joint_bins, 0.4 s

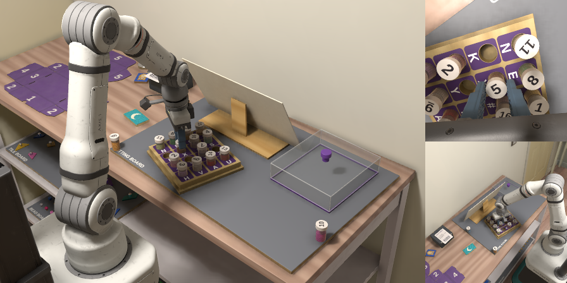R joints -15 14 124 0 43 45, 454 107 74, 0 0 -100, 49 87 0, 29. Torso joints 434. Base. Camera -397 -885 996, 57 58 -58, 68 -73 -5

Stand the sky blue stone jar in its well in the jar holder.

126 121 127 124 133 136 99 128 128 128 128
